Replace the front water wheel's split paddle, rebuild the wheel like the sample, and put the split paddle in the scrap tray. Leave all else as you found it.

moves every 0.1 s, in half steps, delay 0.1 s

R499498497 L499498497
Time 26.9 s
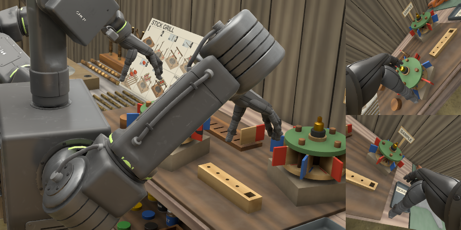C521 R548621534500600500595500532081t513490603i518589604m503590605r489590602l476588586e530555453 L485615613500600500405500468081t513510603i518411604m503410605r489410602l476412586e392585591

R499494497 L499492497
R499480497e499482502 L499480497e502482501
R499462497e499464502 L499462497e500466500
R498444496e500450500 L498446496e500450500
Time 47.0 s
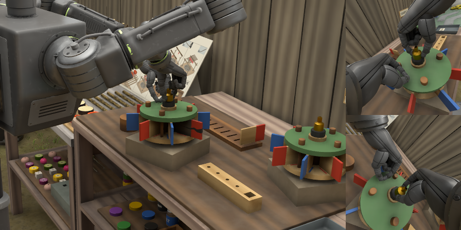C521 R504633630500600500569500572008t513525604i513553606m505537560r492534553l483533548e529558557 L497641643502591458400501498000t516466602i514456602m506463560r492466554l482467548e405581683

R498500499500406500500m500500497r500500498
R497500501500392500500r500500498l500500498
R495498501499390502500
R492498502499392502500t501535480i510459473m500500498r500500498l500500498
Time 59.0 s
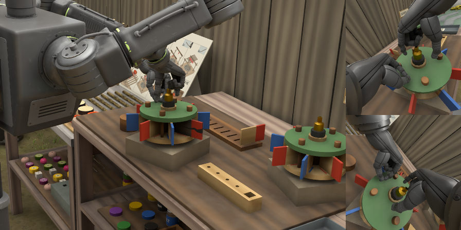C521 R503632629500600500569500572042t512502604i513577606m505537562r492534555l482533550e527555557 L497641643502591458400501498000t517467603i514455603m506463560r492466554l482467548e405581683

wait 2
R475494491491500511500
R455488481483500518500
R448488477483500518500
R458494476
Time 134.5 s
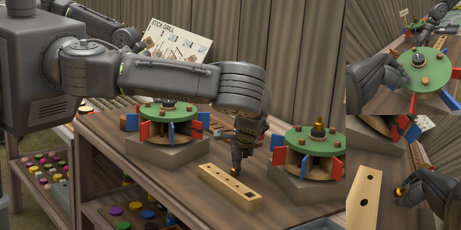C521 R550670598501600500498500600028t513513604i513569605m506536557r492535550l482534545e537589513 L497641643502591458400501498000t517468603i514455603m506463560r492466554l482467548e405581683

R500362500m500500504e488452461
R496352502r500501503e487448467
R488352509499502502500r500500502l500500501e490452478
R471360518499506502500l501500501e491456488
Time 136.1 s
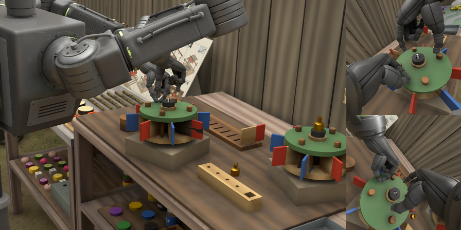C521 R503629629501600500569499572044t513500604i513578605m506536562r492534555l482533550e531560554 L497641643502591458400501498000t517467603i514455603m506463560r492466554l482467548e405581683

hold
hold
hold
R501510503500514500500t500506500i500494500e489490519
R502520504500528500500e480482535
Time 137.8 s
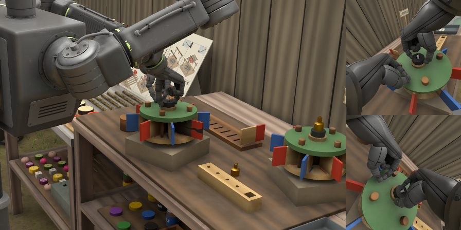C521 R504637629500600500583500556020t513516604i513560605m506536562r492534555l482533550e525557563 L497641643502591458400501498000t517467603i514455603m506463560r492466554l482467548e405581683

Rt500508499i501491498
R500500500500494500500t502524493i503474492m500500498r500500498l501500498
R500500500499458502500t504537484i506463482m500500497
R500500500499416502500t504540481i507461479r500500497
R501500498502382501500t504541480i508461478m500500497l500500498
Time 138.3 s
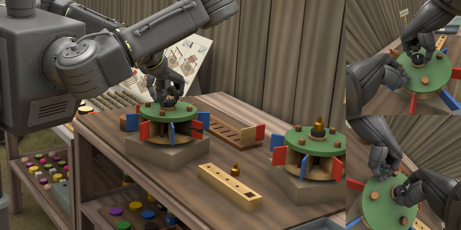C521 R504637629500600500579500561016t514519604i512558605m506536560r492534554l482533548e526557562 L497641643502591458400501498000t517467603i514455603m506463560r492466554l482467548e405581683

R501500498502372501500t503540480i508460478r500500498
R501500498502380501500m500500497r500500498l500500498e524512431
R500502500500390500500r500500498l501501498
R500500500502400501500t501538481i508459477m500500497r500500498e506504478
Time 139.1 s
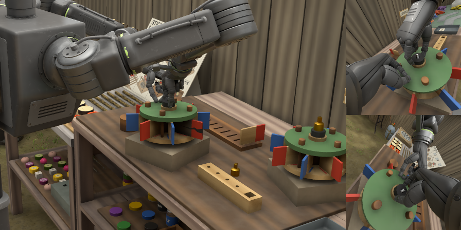C521 R504637629500600499465501594015t515521604i512560605m506536554r492534549l483534545e535564543 L497641643502591458400501498000t517468603i514455603m506463560r492466554l482467548e405581683

R500500500501378503500m500501499r499501499l500501499
R497502501501368503500e491564568
R497500501501382503500
R497500501501422503500
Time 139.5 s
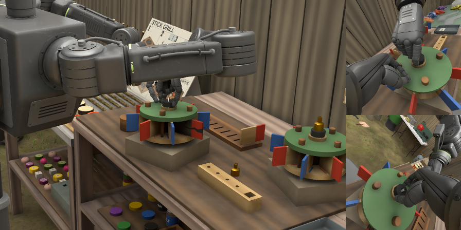C521 R504637629500600500414500551015t515521604i513560605m506537553r492535548l482535543e537581548 L497641643502591458400501498000t517468603i514455603m506463560r492466554l482467548e405581683

R498500499e491506532
R498500499498488499500e496498511
Rt500537482r500501499
hold
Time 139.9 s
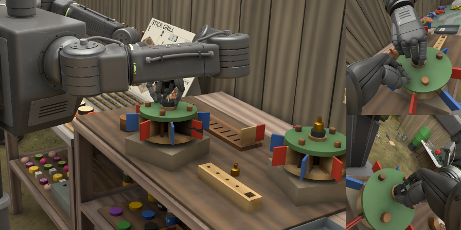C521 R504637629499600500402499520015t515521604i513560605m506537553r491535548l482535543e535583555 L497641643502591458400501498000t517468603i514455603m506463560r492466554l482467548e405581683

Rt499524492i504472490
Rt501504499i501495499r500499500
R500498500t502500500i499501500r500499501
Rt502499500i498502500
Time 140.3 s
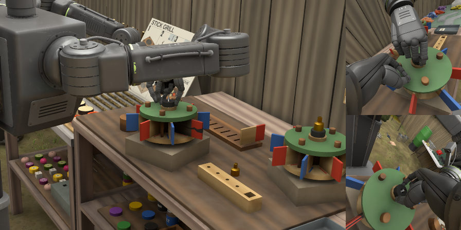C521 R504637629500600500402500519017t512520604i516560605m506537553r492536547l482535543e535583556 L497641643502591458400501498000t517468603i514455603m506463560r492466554l482467548e405581683

R500498500500516500500t502499500i498502500
R500500500500558500500t501499500i499502500e511482460
R501500498500598500500t500492500i499507500m500499503r500500502l500499502
R499500497500622500500t500491500m500500505r500498503l500499503
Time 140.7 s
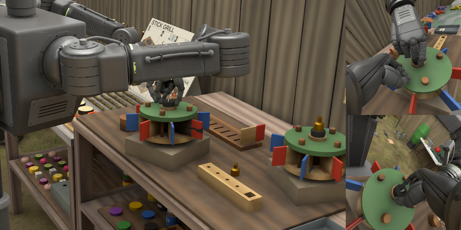C521 R504637630500600500404500529020t514517604i513563605m506537553r492535548l482535543e536582553 L497641643502591458400501498000t517468603i514455603m506463560r492466554l482467548e405581683

R499500497500624500500t499494500i500503500m500500505r500499505l501498503e501420443
R498500499502614501500t499499500i500499500m500500505r500500503l500499504
R498498499502602501500m500500504r500499502e476402498
R497500498502598501500m500500503r500500502l500500503e486448501
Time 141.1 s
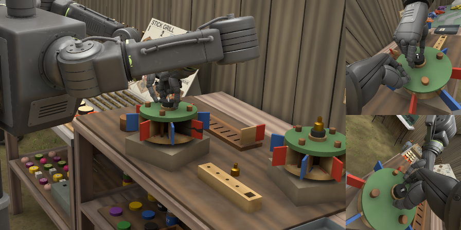C521 R505637629501600499447501585030t513510604i512568605m506537559r492534552l482533547e536570543 L497641643502591458400501498000t517468603i514455603m506463560r492466554l482467548e404581683

R497500498499602502500e497494505
R499500502502608501500m500500501
R501496505503618499500r500500502l500500501
R501496505504626498500e486506568
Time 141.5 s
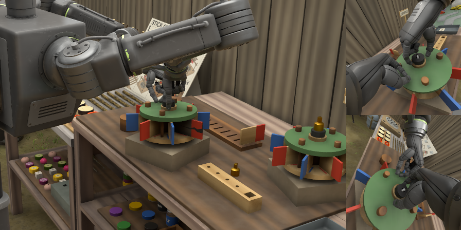C521 R504638629500600498504502600029t513511604i512567605m506537562r492534554l482533549e535565544 L497641643502591458400501498000t517468603i514455603m506463560r492466554l482467548e405581683

R500498504501632498500e466480596
R501500503501622498500e445452607
R500500500501584498500
R503498499499544497500
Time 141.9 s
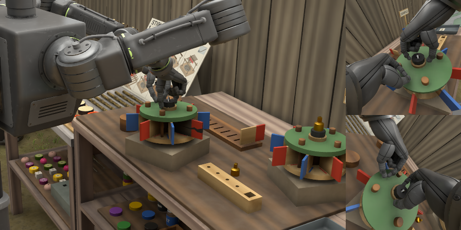C521 R504637629499600500571501571028t513511604i512567605m506537562r492533556l482533550e530563557 L497641643502591458400501498000t517468603i514455603m506463560r492466554l482467548e405581683

hold
hold
hold
R500498500t499503500i500497500e494490503
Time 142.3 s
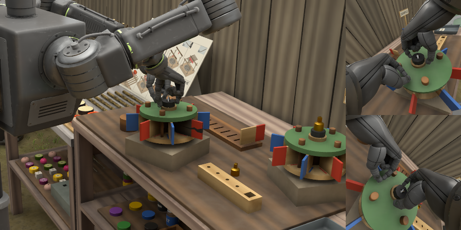C521 R504637629500600500583500556028t513511604i512567605m506537562r492533556l482533550e527560563 L497641643502591458400501498000t517467603i514454603m506463560r492466554l482467548e405581683

Rt499505500i500495500e489480503
Rt500505500i500495500
R500500500t500504500i500495500
Rt500504500i500495500
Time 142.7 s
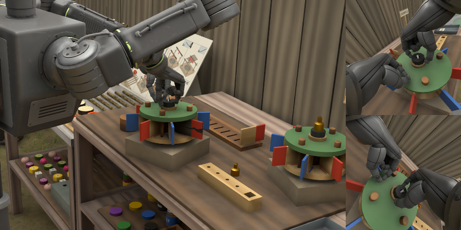C521 R504637629500600500583500556023t512515604i512563605m506537562r492533556l482533550e526557563 L497641643502591458400501498000t517467603i514454603m506463560r492466554l482467548e405581683

R500502500500492500500t500504500i500495500
R500502500500456500500t500501500i500498500
R501502498500414500500t501509499i502491498m500500499r500501499l501500499e531502435
R501500498502384501500t501517496i503482495m500500497r500500497l501500498
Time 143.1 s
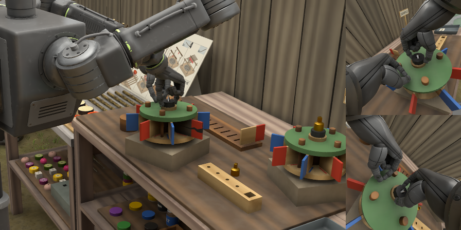C521 R504637630500600499579501562019t513517605i512560606m506537562r492533556l482533550e526557562 L497641643502591458400501498000t517467603i514454603m506463560r492466554l482467548e405581683

R502500497502374501500t501522493i504478492
R501500498502380501500m500500497l500500498e525512429
R501500498502390501500t499522494i503476492m500500497r500500498l500500498e513506454
R500498500502400501500r500500498e510508471
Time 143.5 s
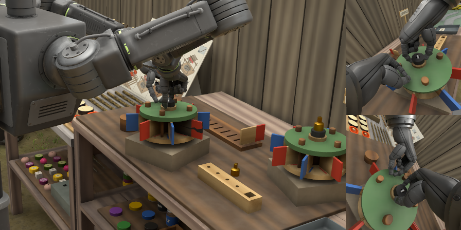C521 R504637629500600499521501598017t515519604i514560605m506537559r492533553l482533548e532558548 L497641643502591458400501498000t517468603i514454603m506463560r492466554l482467548e405581683

R502498501502406501500t499521494m500500497r500500498l501500498
R503500502502410501500
R502500501502406501500m500500498r500500498l500500498
R502500501501392503500m500500498r500500498
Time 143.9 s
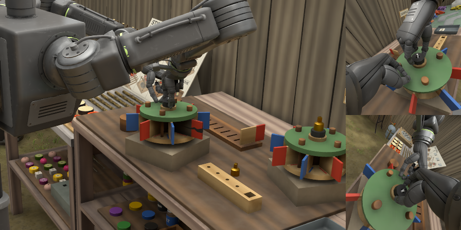C521 R504637629501600499464502593016t515519604i512560605m506537555r492533551l483533546e534563544 L497641643502591458400501498000t517467603i514454603m506463560r492466554l482467548e405581683

R500500500501378503500e510596536
R500500500501370505500
R500498500501384505500t497520494m500501499r500501499l500501499e485548574
R500498500500424504500
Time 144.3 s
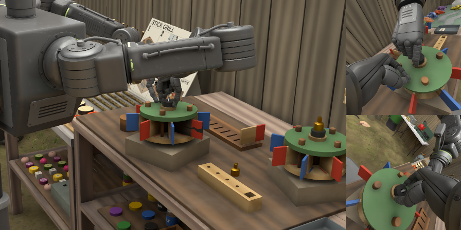C521 R504637629501600499414501550016t515520604i512560605m506537554r492533549l482533544e537579549 L497641643502591458400501498000t517467603i514454603m506463560r492466554l482467548e405581683

R500498500501464503500
R500500500500488500500
Rr499501499l500501499
hold
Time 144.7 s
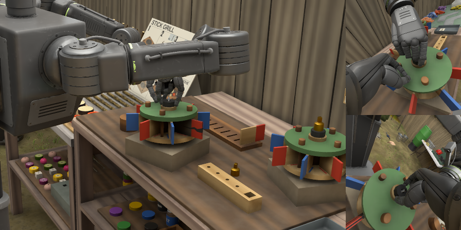C521 R504637629499600500402499519017t514520604i512560605m506538553r492534548l482534544e535582555 L497641643502591458400501498000t517467603i514454603m506463560r492466554l482467548e405581683

R500498500t499513497i503485496
Rt500502500i501497500r501499501l500499501
R500496500t500499500i500501500
Rt500499500i499501500
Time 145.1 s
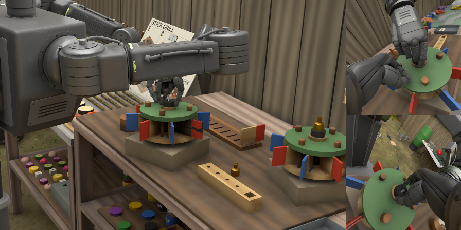C521 R504637629500600500402500519018t514519604i513560606m506538553r492535548l482535543e535582556 L497641643502591458400501498000t517467603i514454603m506463560r492466554l482467548e405581683

R501498498500516500500t500498500i500502500
R501500498500558500500t500498500i500502500
R501500498500598500500t499494500i500506500m500499503r500500501l500500501e516466433
R500500500500622500500t499495500i500504500m500500505r500499502
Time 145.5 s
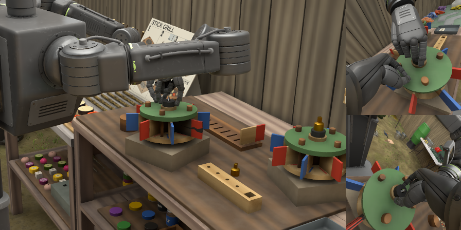C521 R504637629500600500404500529022t514517605i512563606m506538553r493534548l482534544e536581553 L497641643502591458400501498000t517467603i514454603m506463560r492466554l482467548e405581683

R498500499500624500500m500500505r499500504l501499504
R497500501502612501500m499500505e483398477
R498498499502600501500m499499504r499501503l501499504e472396500
R498498496502594501500m500499504r500501503l500500502e478432506
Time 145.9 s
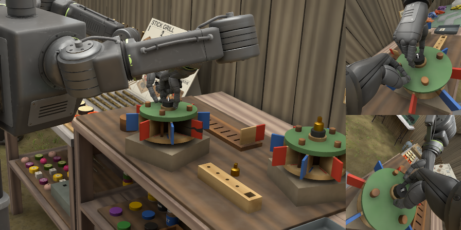C521 R505637629501600499447501585028t513512605i512567606m506537558r492533552l482533547e536569544 L497641643502591458400501498000t517467603i514454603m506463560r492466554l482467548e404581683

R498500496500596500500r500500502e493482505
R500500500502604501500r500500502l500500501
R501498505503614499500
R501498505503624499500e490516561
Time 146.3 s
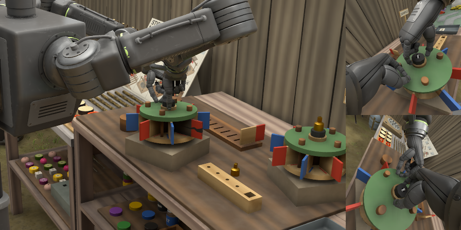C521 R504637629500600498501502600028t513512605i512567606m505536562r492534555l482533549e534562545 L497641643502591458400501498000t517467603i514454603m506463560r492466554l482467548e405581683

R500498504503630499500e470490589
R499498502501626498500e446458605
R500498500502592497500e446450586
R500498500500550496500
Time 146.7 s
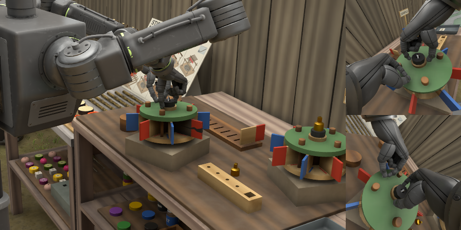C521 R504637629498600500568501573028t513512605i512567606m506536562r492534555l482533550e530561557 L497641643502591458400501498000t517467603i514454603m506463560r492466554l482467548e405581683

R503498499499518497500
R503500499
hold
Rt500502500i501497500
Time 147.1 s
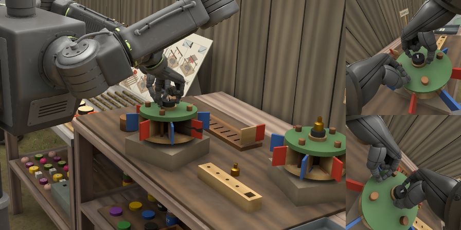C521 R504637629500600500583500556028t513512605i512567606m506536562r492534555l482533550e526557563 L497641643502591458400501498000t517467603i514454603m506463560r492466554l482467548e405581683

Rt500505500i501494500e497496501
R498498499e492488502
Rt500505500i500494500e492488502
Rt500504500i500494500
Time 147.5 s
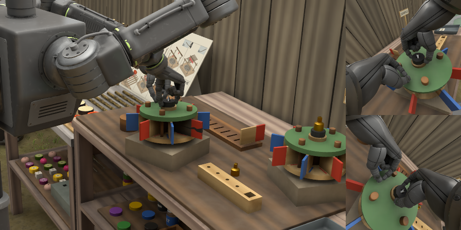C521 R504637629500600500583500556021t513515605i513562606m506536562r492534555l482533550e525556564 L497641643502591458400501498000t517467603i514454603m506463560r492466554l482467548e405581683

Rt500504500i500498500
R503502499500496500500t500506499i501492498
R500502500500462500500t501515496i502483495m500500498r500500498l500500498
R500502500499420502500t501523493i503476492m500500497e530502439
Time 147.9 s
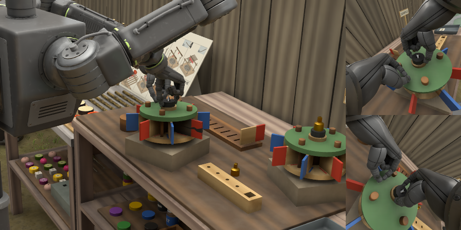C521 R504637629500600500582500558019t513517605i513560606m506536562r492534555l482533550e524555564 L497641643502591458400501498000t517467603i514454603m506463560r492466554l482467548e405581683

R501500498499386502500r500500497l501500498
R501500498502372501500t501523493m500500497l501501498e540518410
R501500498502378501500m500500497r500500498e540536419
R502500497502386501500i504477492r500500498l500500498e527530442
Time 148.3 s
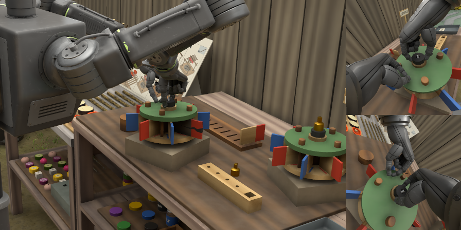C521 R504637630500600499530501595017t513518604i512559605m506537559r492534552l483533547e530556552 L497641643502591458400501498000t517467603i514454603m506463560r492466554l482467548e405581683

R501500498502396501500t501522494m500500497r500500498l500500498e518528464
R502500501502404501500e524558475
R502500501502408501500t500521494m500500497r500500498l500500498
R503500499501402503500
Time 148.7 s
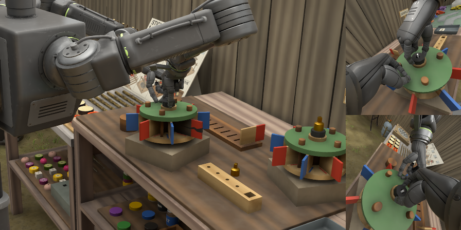C521 R504637629501600499470501595017t514519604i513559605m506537555r492534550l482533545e534562544 L497641643502591458400501498000t517467603i514454603m506463560r492466554l482467548e405581683

R503500499501390503500
R500500500500378504500m500501499r500501498l500501499
R501500498500370504500e489564575
R501500498500386504500
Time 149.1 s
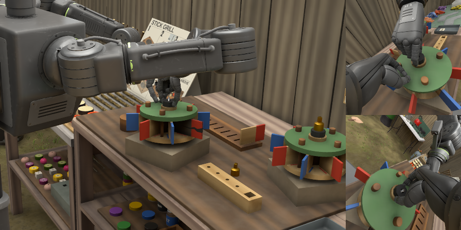C521 R504637630501600499418501557017t514519604i513560605m506537553r492534548l482534543e537578546 L497641643502591458400501498000t516467603i514454603m506463560r492466554l482467548e405581683

R500500500501426503500
hold
hold
Rt499520494r500501499l500501500
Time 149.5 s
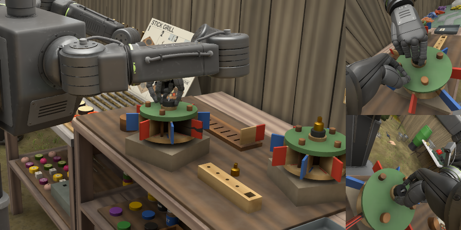C521 R504637630500600500402500519017t514519604i513560605m506538553r492535548l482534543e535583555 L497641643502591458400501498000t516467603i514454603m506463560r492466554l482467548e405581683

hold
R501500498t499512498i502486497
R501498498t500501500i500499500r500499501l500499500
Rt500499500i500501500
Rt500499500i500501500
R500500500500520500500t500498500i500501500e504488486
R500500500500560500500t500497500i500501500
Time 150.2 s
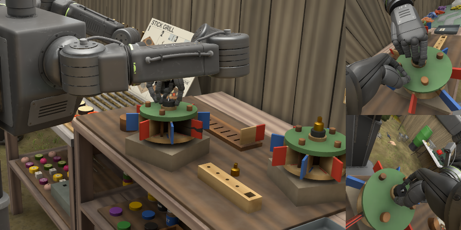C521 R504637630500600500402500519020t514518605i513563606m506538553r492534548l481534543e535583555 L497641643502591458400501498000t516467603i514454603m506463560r492466554l482467548e405581683

R499500497500600500500t499494500i500505500m500499503r500500502l500500501
R499498497500622500500m500499506r500500503l501499504e510442430
R499498497500624500500i500503500m500499506
R498498499502614501500t499499500m500500505r500500505
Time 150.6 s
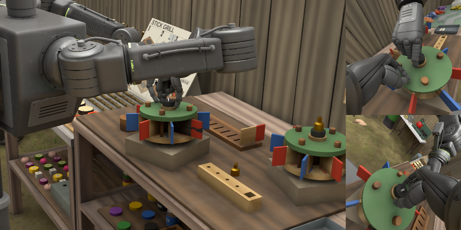C521 R505637629501600499428502569027t514512605i513567606m506536557r492534550l482533545e537578546 L497641643502591458400501498000t516468603i514454603m506463560r492466554l482467548e404581683

R498500499502602501500m500500504
R497500498501598503500r500500504l500500501e486452504
R497500498501602503500l500500501
R499498502502610501500l500500501
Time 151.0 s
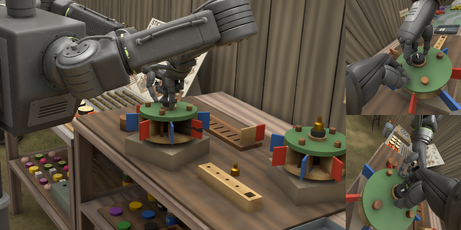C521 R504637629500600498482502598028t513512605i513567606m506536562r492534555l482533547e534562544 L497641643502591458400501498000t516468603i514454603m506463560r492466554l482467548e405581683

R501496505504620498500l500500501
R501496505504626498500l500500501e482504571
R500498504503630499500l500500502e464482595
R501498503501620498500e448458602
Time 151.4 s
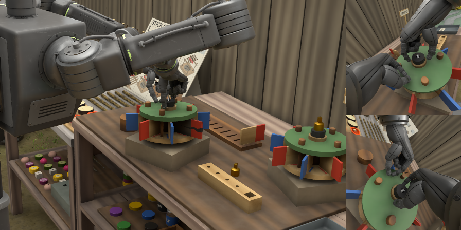C521 R504637629499600499550501587028t513512605i513567606m506536562r492534555l482533549e534565549 L497641643502591458400501498000t516468603i514454603m506463560r492466554l482467548e405581683

R500500500501582498500e454458575
hold
R501500498
hold
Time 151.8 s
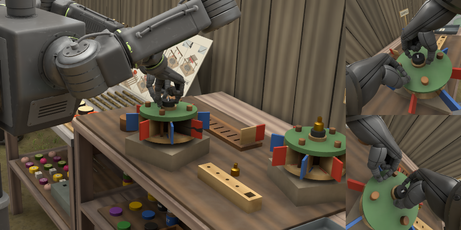C521 R504637629499600501583500556028t513512605i513567606m506536562r492534555l482533550e527559563 L497641643502591458400501498000t516468603i514454603m506463560r492466554l482467548e405581683

R503500499498500499500
Rt500504500i500496500
R501500498t500505500i500495500e496494502
R500498500t500505500i500495500e494488503
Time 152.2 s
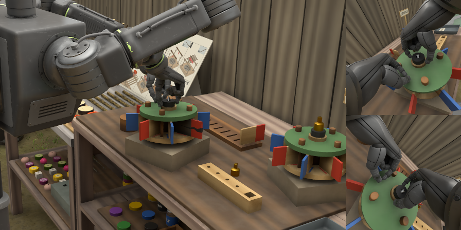C521 R504637629500600500583500556025t513513605i513565606m506536562r492534555l482533550e527559563 L497641643502591458400501498000t516468603i514454603m506463560r492466554l482467548e405581683

Rt500505500i500494500e494488503
Rt500499500i500493500
Rt500499500i500493500
Rt500507498i500493498
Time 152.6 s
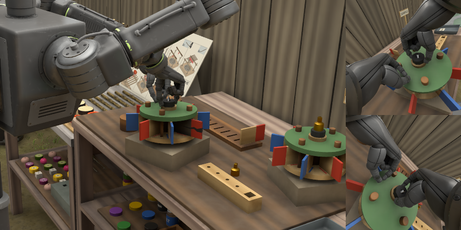C521 R504637630500600500583500556020t513515605i513560606m506536562r492534555l482533550e526557563 L497641643502591458400501498000t516468603i514454603m506463560r492466554l482467548e405581683

Rt501517496i502485495m500500498r500500498l500500498
Rt502521495i503481493m500500497l501500498
Rt501520495i503480493r500500497
Rt501520495i503479493m500500497l501500498
Rt501521495m500500497r499500498
Rr499500498l500500498
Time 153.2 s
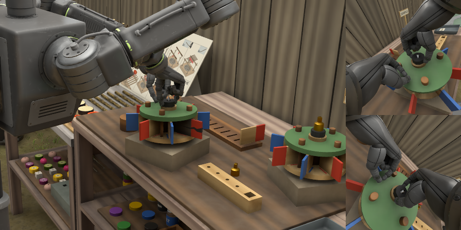C521 R504637630500600500583500556018t513517604i512558605m506536559r492534553l483533548e526557563 L497641643502591458400501498000t516468603i514454603m506463560r492466554l482467548e405581683

Rt501522494m500500497r500500498l500500498
R501500498500488500500i503478493r500500498
R501500498500448500500t501522494m500500497r500500498l500500498
R501500498500408500500i504477492r500500498e532502428
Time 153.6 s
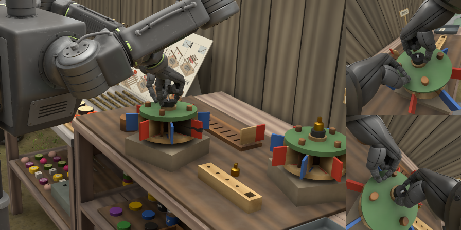C521 R504637630500600500582500557017t513517604i512558605m506536555r492534550l482533545e526557563 L497641643502591458400501498000t516468603i514454603m506463560r492466554l482467548e405581683

R501500498500380500500
R499500497502374501500t501523494m500501499r500501498l500501499
R499500497502380501500e524514433
R502500497502390501500e513506457
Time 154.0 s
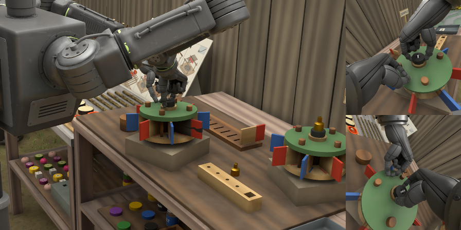C521 R504637630500600499535501594017t513518604i512558605m506537553r492534548l482533544e531557551 L497641643502591458400501498000t516468603i514454603m506463560r492466554l482467548e405581683

R503500499502400501500e514522471
R502500501502406501500e526562476
R503500502503410502500t500521494i504477492r500501499l500501499
R503500499501400503500t499521494i504476492
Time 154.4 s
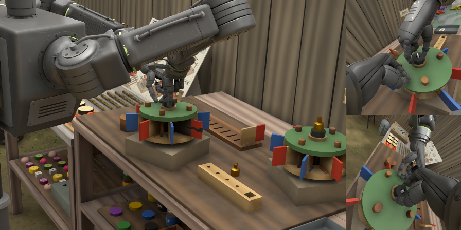C521 R504637629501600499474502596017t514518605i512559605m506537553r492535547l482534543e534561544 L497641643502591458400501498000t516467603i514454603m506463560r492466554l482467548e405581683

R503500499501386503500
R501500498501374503500
R501500498502370504500e489558572
R501500498501394505500
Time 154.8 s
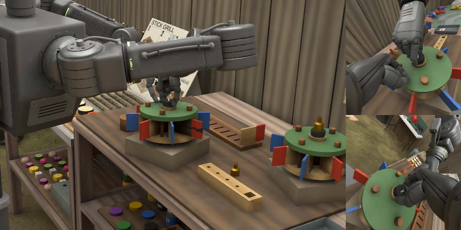C521 R504637629502600499421502562017t514519604i512559605m506537553r492536547l482535542e537578547 L497641643502591458400501498000t516467603i514454603m506463560r492466554l482467548e405581683

R500498500501436503500
hold
hold
hold
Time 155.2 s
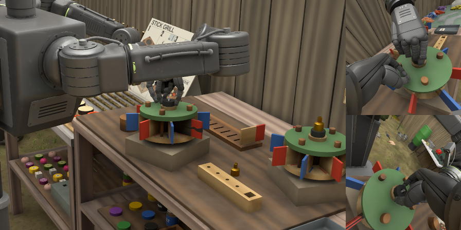C521 R504637629500600500402500520017t514519604i512559606m506537553r492536547l482535542e535582555 L497641643502591458400501498000t516467603i514454603m506463560r492466554l482467548e405581683

Rt499515496i503483495
R503498499t500504499i501495499
Rt500499500i500501500
R502498501500508500500t500499500i500501500
R500498500500544500500t500498500i500501500e509488468
R500500500500586500500t500497500i500501500
